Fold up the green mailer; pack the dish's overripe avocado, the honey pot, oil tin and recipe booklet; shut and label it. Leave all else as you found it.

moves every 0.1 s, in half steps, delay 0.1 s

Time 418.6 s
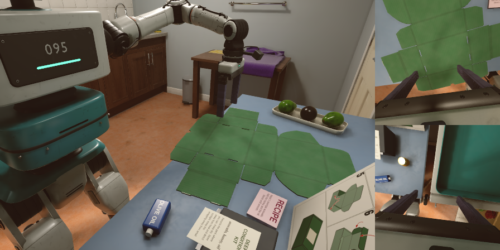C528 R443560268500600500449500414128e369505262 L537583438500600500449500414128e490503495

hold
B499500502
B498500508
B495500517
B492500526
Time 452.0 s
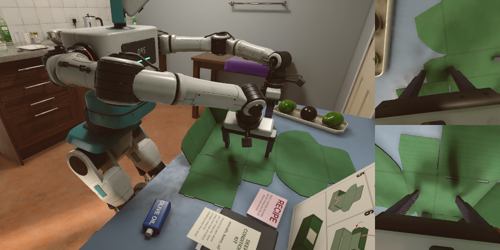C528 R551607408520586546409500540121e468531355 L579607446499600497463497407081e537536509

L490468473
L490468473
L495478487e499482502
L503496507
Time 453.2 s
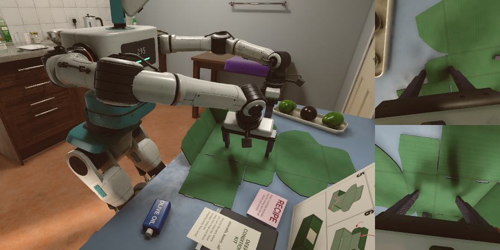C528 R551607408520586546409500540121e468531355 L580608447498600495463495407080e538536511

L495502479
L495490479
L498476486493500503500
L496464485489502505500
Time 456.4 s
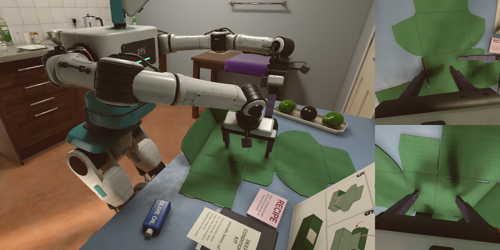C528 R551607408520586546409500540121e468531355 L573594429492597478463476410080e537533507

hold
R479506495494500501486 L505472506
R462476485487498501465 L508444513500496503506
R445436470482498502500e459428478 L499434512500476510500
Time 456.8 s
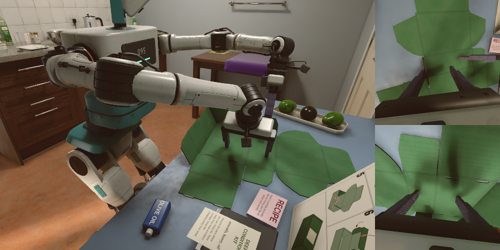C528 R550607408520587545408500540121e467530354 L573592430491597478463476410080e537532507

R438402463480498500460e446410479 L484446506502456518513
R426402462476498502471 L478470499501442526500
R414414465475498504477 L476492492501436530507
R397442475473500507500 L473502490501432530500e504502518
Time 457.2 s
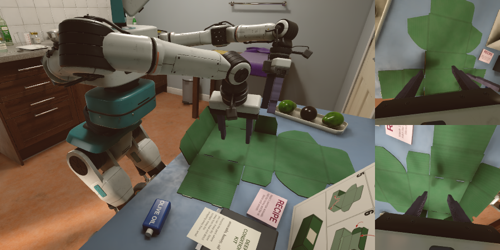C528 R536589401519593532408505539065e456513350 L571580432486596475494474404093e536527509

R380472485470500511491 L474504489501432530507e503502527
R369496494469500512500 L474506489501432530500
R366510498469502512492 L475510490501432530507
R368516499468502514500e461458509 L477514488501432530500
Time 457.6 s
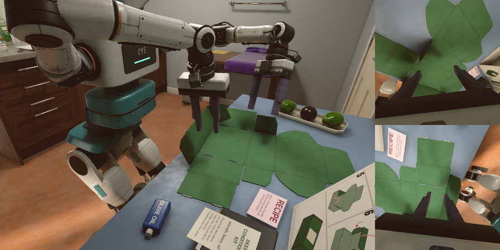C528 R512582397514598512408509538043e442501348 L565581429480592467547479414107e537528514

R372522499470502515495e476458520 L477522488501432530506
R400546495470502511500 L478544489500436527500
R435572491474502506500 L481568489500444524500
R478584489480502503500 L490596493501466516500
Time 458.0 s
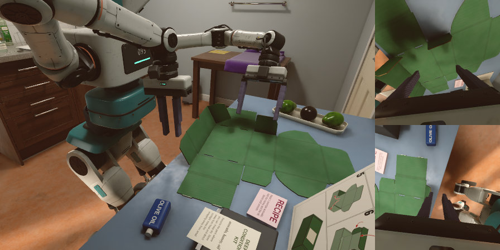C528 R486588397507599489408511538030e437493351 L560586427480588457585494448120e538531522

R514580488488500499516 L497610498501488506500e502544504
R539548484494500495500e545528505 L500592500
R554514480496500492530e521522495 L500556500
R560500479499500492500e509528484 L499530502
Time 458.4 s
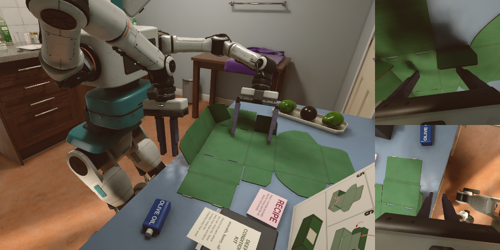C528 R487603394507597478408515537030e449497355 L559607426481587454593500462119e538539523

R560502479502498494540e502534480
R554502487505498496500
R548500498508498496500
R546500515512498497500
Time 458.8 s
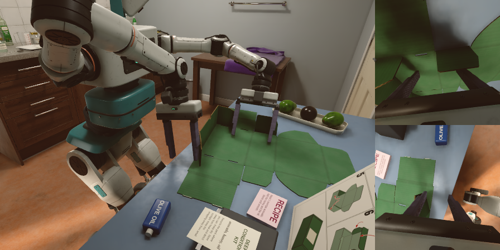C528 R499603391512597479409519537070e451502352 L559607426481586453593500462119e538540524

R543500529514498498492
R538500542515498496500
R534500552516498494466
R528500557
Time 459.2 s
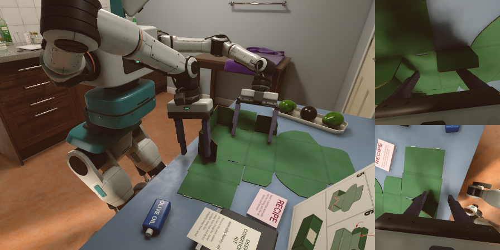C528 R508603396514598489409518537070e453505352 L559607426481586453593500462119e538540524

R524502556503498500460e539492535
R517502552500498500460
R510500541500500500470
R509494529
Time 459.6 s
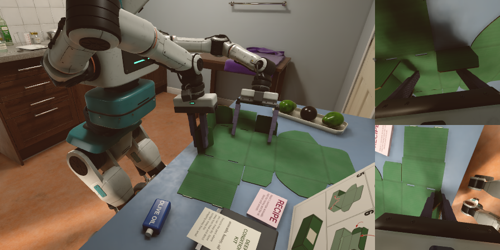C528 R511603408515599493409517537010e460505358 L559607426481586453593500463119e538540524

R507492525502498497500 L496532499
hold
R508492513502494497517
hold
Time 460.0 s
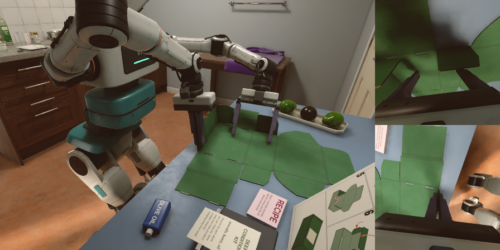C528 R511603411515599492410517540007e462504361 L559607426480587454592500461120e538540523

hold
L495530497500496500500
hold
L497530498
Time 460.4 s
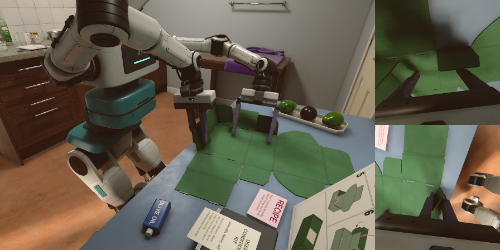C528 R512602413516598493409518538024e463504361 L559607426480586454592500461119e538540523

R502502494502498501514
R504498478
R504494461500500500508
R497488453502500504500
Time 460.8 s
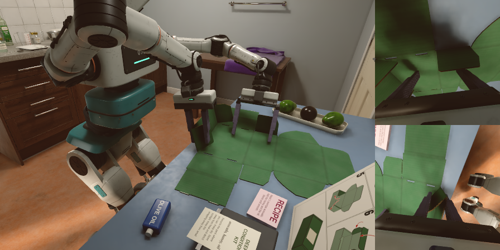C528 R512601411516598494409517537038e461504359 L559607426480586453592500461119e538540524

R487486456504500508500
R479486460503500510500
R475490467501500508500
R484496481501500506500
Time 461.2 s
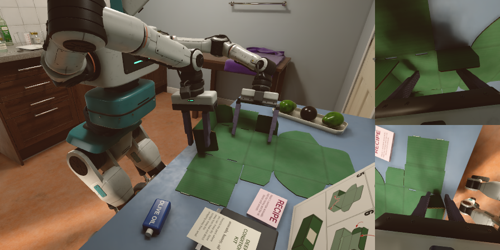C528 R509598402512599495408513538046e454505353 L559607426480586453592500461119e538540524

hold
R501502498
hold
hold
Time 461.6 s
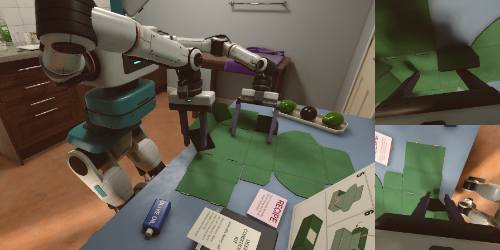C528 R507597399510599496408511538046e451505351 L559607426480586453592500461119e538540524

hold
R504502498
R505504496
hold
hold
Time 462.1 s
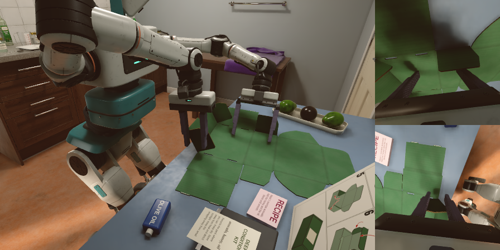C528 R507597399510599496408511538046e451505351 L559607426480586453592500461119e538540524

hold
R518498488502482501503
R535492478500460503510e501508496
R548490468500444503500e503512495
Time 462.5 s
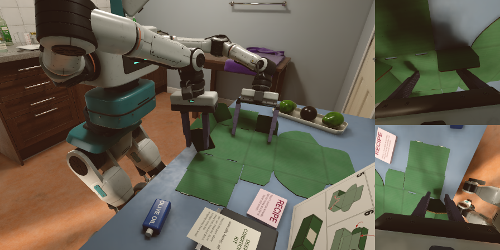C528 R509597398510599497405510529046e451506350 L559607426480586453592500461119e538540524

R557488462499432502516
R562486458499428502500
R562486458498426503506
R561486460498426503500
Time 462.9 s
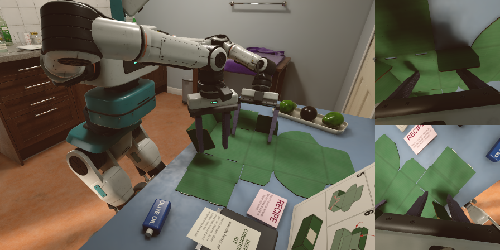C528 R521594390508600501402509480068e453510349 L559607426480586453592500461119e538540524

R561486460499426502506
R562486458499426502500
R562488458499426502506
R567502462499426502500e546520535
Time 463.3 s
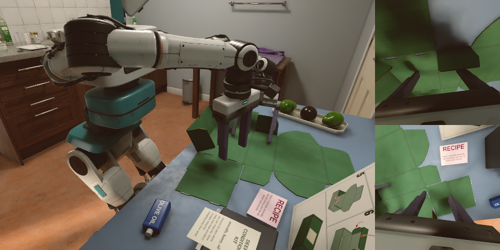C528 R534590381505600504428507431080e459516352 L559607426480586453592500461119e538540524

R569522466497434500500
R562562483498460499500
R549594501498484499500
R531588505498496499500
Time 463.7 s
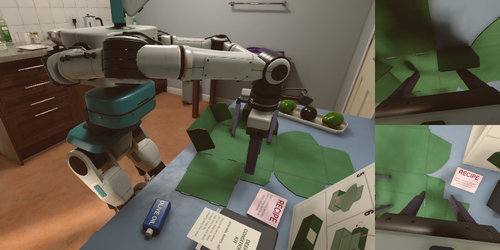C528 R547598376502600506459506409080e471523360 L559607426480586453592500461119e538540524

R515560506
R511530513
R514512522
R512508521
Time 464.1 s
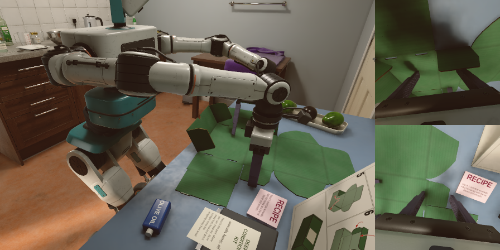C528 R550608378502600505460505409081e475530364 L559607426480586453592500461119e538540524

R508506513
R506498512
R508488513
R508476516
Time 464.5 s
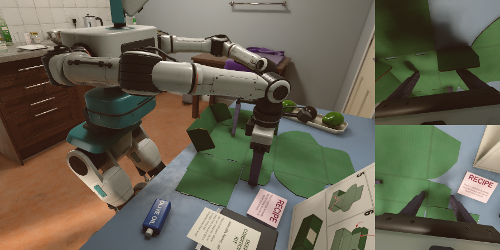C528 R550608379501600503459504409081e476530365 L559607426480586453592500461119e538540524

R509468519
R511466523
R511468525
R505480511
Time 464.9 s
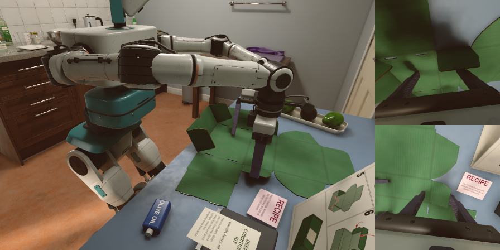C528 R551601380502600503459504409082e476527366 L559607426480586453592500461119e538540524

R496494492
R492522477
R493544473
R498552486
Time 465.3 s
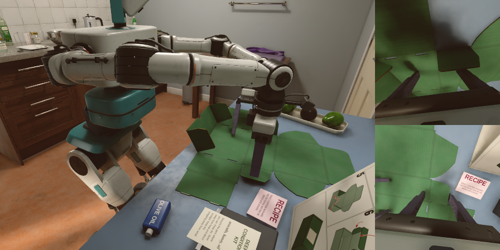C528 R550602378502600505460505409080e475527364 L559607426480586453592500461119e538540524

R502542501
R503524502
hold
R501508498
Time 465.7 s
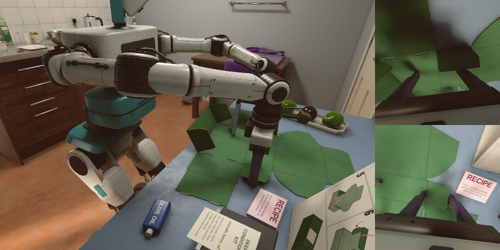C528 R550608378502600505460506409080e475531363 L559607426480586453592500461119e538540524

hold
R503508500
R506508509
R508504516
R510492517504500498500
R509478509507500497500
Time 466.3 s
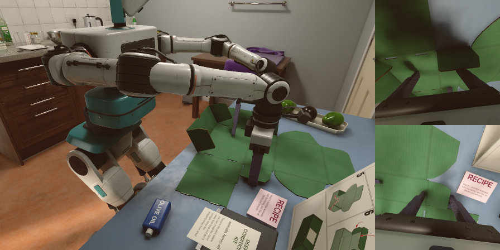C528 R550608379502600504460505409081e476531365 L559607426480586453592500461119e538540524

R509466511511500495500
R509460514513500495500e491482491
R510456520517498493500e488478489
R514456525521500491500e486488485
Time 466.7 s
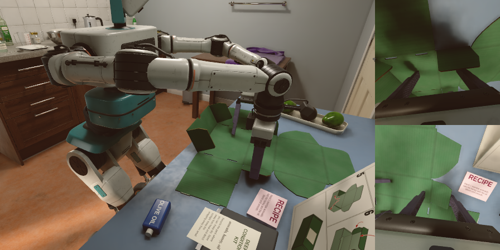C528 R551602381504599510459511409081e474528363 L559607426480586453592500461119e538540524

R518464530521500491500
R519474536521500491500
R521486540519500491500
R519498538517500493500
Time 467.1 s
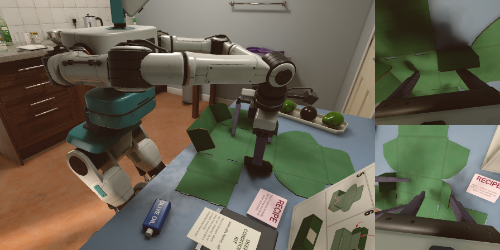C528 R554593388511596525461528412080e472527361 L559607426480586453592500461119e538540524

R520504541515500493500
R519508536511500495500
R519512536
R518520533
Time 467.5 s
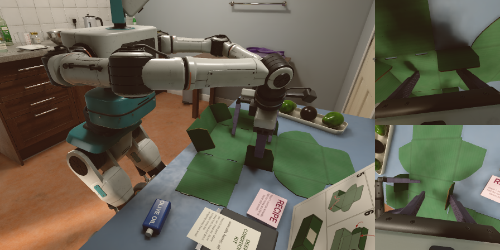C528 R558593396516592535463538415080e473529361 L559607426480586453592500461119e538540524

R515526530
R514530525499500502500
R512530518
R509530514
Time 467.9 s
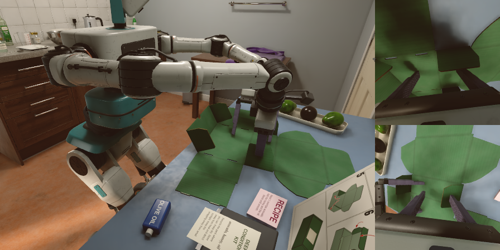C528 R560597403515592535463538415080e477532366 L559607426480586453592500461119e538540524

R507526507500500500500
R505520503
hold
R503504500500500500500
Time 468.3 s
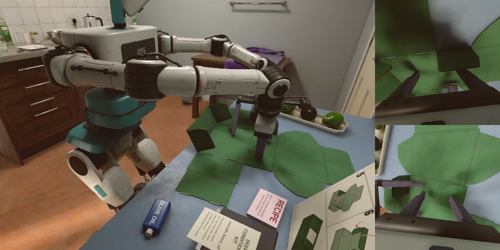C528 R561602405515593534463537415080e478534368 L559607426480586453592500461119e538540524

R499490494496500502500
R498476486492500504500
R491470474489500505500
R487470463488500506500
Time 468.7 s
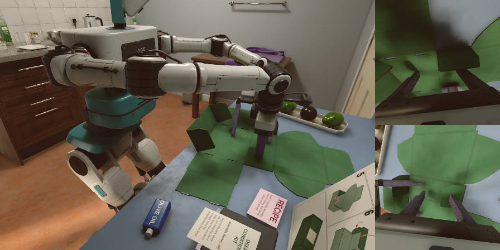C528 R561599404514594531462534414080e478532369 L559607426480586453592500461119e538540524

R484480457488500506500
R486492461489500505500
R490500476
hold
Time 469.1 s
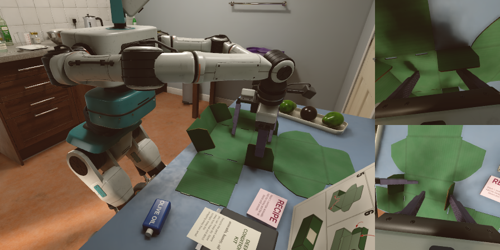C528 R558594396511597523461525411080e477528367 L559607426480586453592500461119e538540524

hold
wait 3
R503504500
hold
R503504500
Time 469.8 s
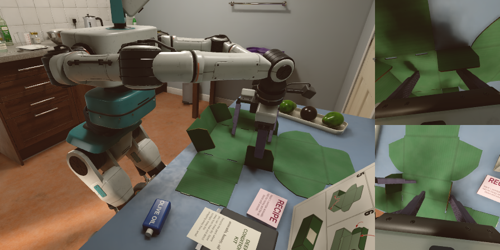C528 R557594395510597522461524411080e476527367 L559607426480586453592500461119e538540524

hold
hold
hold
R504516474481502499467 L497508498503498500460
R509530450465502497460e503478512 L493488500504500498460
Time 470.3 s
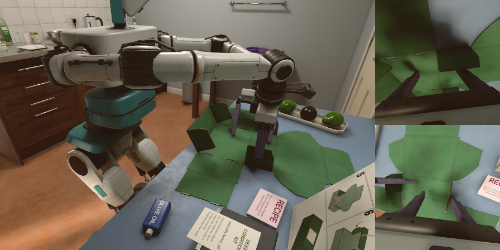C528 R557594395510597522461524411080e477527367 L559607426480586453592500461119e538540524

R509528447462502498460e506480516 L474482509510504485460
R504518456468502497460 L455482522517508470460
R502512477482500497460 L436490531525512459460
R501504491494500498460 L427492534528516454460
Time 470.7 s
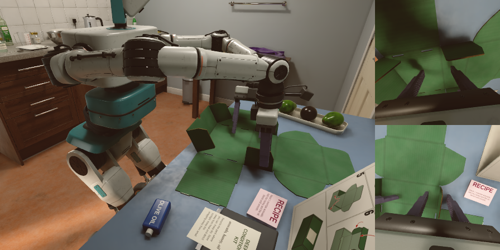C528 R558600385512599497460502408049e478524369 L554604428489591460591493458079e538534526

R500502497498500499470 L424498534531516453460
R500500500 L431510534529514457460
L458532521519508474460
L485548507506504492471
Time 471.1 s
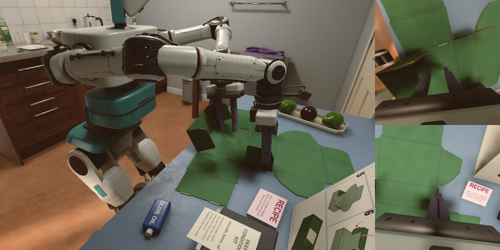C528 R559600384513599494460500408002e478524369 L538604436519596480579473445039e536520521

L499538502
hold
L511530495500500500500
hold
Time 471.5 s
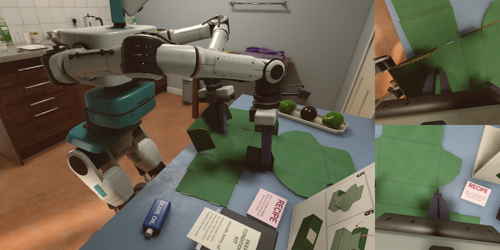C528 R559600383515599493459500409002e477524369 L535607437522596483577472443011e536520518

hold
hold
R495500506503500502507
R491494509
R485488511
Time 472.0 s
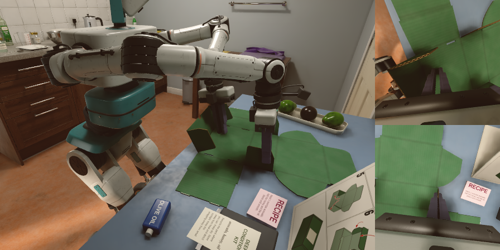C528 R559600383515599493459499409002e477523369 L535607437521596484577473443011e536520518

R480482515
R473478517502498504500
R466476520503498502500
R461480524503498502500
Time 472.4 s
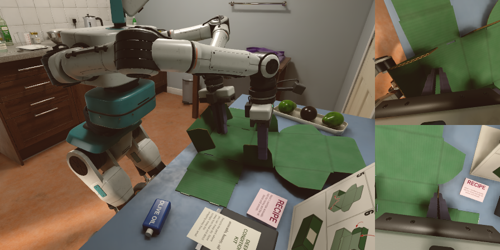C528 R555596385516598492459499409003e474520366 L535607437521596484577473442011e536520518

R457486526
R456492527502498504500
R456494527502496504500
R456500527503496502500
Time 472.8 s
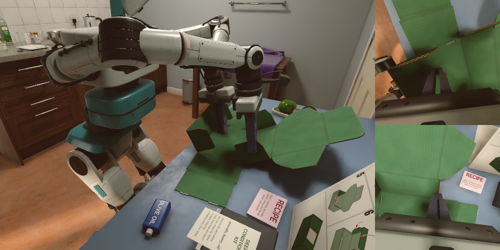C528 R547593388518598491458499409003e469515361 L535607437521596484577473442011e536520518

R456506527
R459512527502496504500
R463518525
R464526523502496504500e492496494
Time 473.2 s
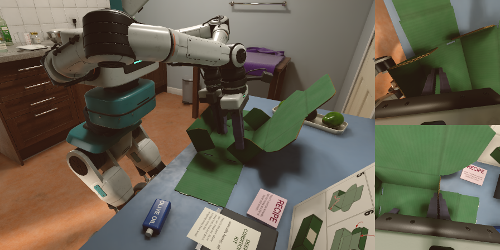C528 R539593391520598491458500409003e465513358 L535607437521596484577473442011e536520518

R468534521
R473538517504496505500
R480538515
R489530512
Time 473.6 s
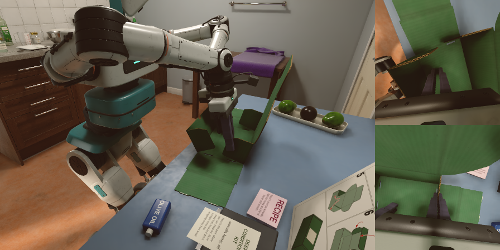C528 R533597394521597490458500409003e462512356 L535607437522596484577473442011e536520518

hold
R499518504
hold
R500516503502498504490 L512520497498498499508
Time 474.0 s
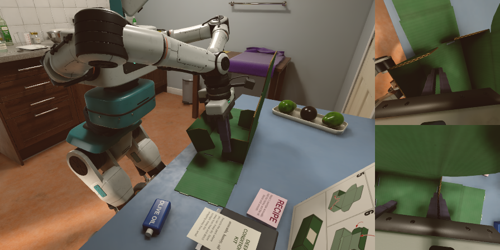C528 R532599395520597491459500409003e463513356 L535607437522596483577473442011e536520518

L512498501499496502500
L513470507502492504524
R500514503 L508434513505490503500
L502404518506490505538e486448517
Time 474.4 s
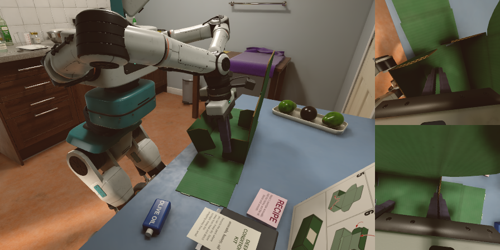C528 R532599395520597491459500409002e463513356 L536605438521597485579475444011e536519519

L502398524507490507500e483448520
L508406533507488510500e484458526
L520434558508484516500
L528466574509480519500
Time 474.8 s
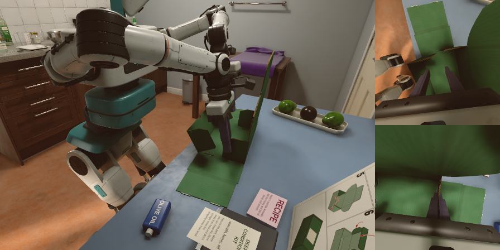C528 R532599395520597491459500409002e463513356 L537584444517598491584481450049e532509524

R498514503502498504500 L524506556506486516500
L516534526505494511503
L519536501
L529522487503498502500
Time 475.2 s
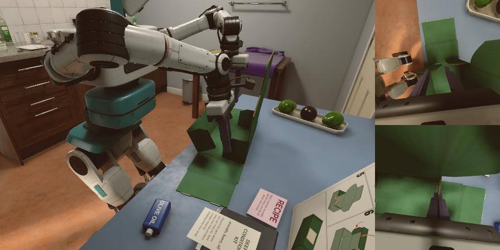C528 R532599395521597491459500409002e463513356 L541583455506600497590493458049e532511532

L533518485502500504500
L533524485502500504500
L532534486
R498512503502498504536 L528540488502500501490
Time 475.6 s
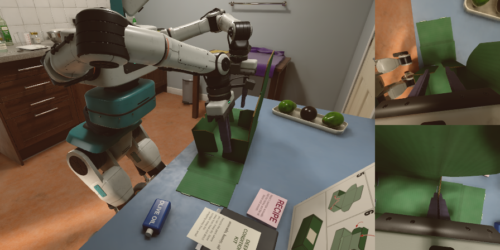C528 R532599395521597491459500409002e463513356 L548585452503600498591497458052e534514527

L513536495
L502528501
hold
hold
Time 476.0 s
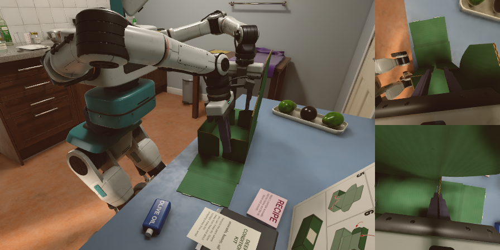C528 R532600396521597491459500409008e463513356 L552588450503600498591497458041e535516525

hold
R497504500
R485510504500502500500
R474514509500504497500
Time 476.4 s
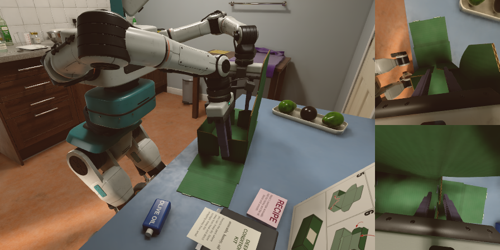C528 R531601396519598492460500408038e463513356 L552588450503600498591496458041e535516525

R481510506
hold
hold
R502502501500500500462
